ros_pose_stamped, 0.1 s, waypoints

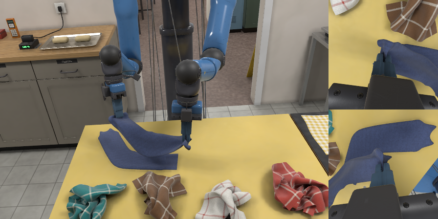R 452 -245 937, 26 2 -96, -83 -50 -24, 4. L 615 3 936, 16 -7 -98, -10 -99 5, 4. Base. Camera 1391 -22 1547, -84 -4 -54, 0 100 -7
right_pose: {position: {x: 0.4517, y: -0.2450, z: 0.9366}, orientation: {x: -0.860, y: 0.493, z: -0.109, w: 0.075}}
right_gripper: {position: 0.0035}
left_pose: {position: {x: 0.6147, y: 0.0034, z: 0.9360}, orientation: {x: 0.995, y: -0.050, z: 0.082, w: 0.030}}
left_gripper: {position: 0.0037}
base: {forward: 0.0000, left: 0.0000, turn_left: 0.000}

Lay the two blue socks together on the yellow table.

right_pose: {position: {x: 0.4625, y: -0.3077, z: 0.9358}, orientation: {x: -0.861, y: 0.491, z: -0.112, w: 0.076}}
right_gripper: {position: 0.0000}
left_pose: {position: {x: 0.6293, y: -0.0646, z: 0.9353}, orientation: {x: 0.994, y: -0.055, z: 0.087, w: 0.036}}
left_gripper: {position: 0.0000}
base: {forward: 0.0000, left: 0.0002, turn_left: 0.001}
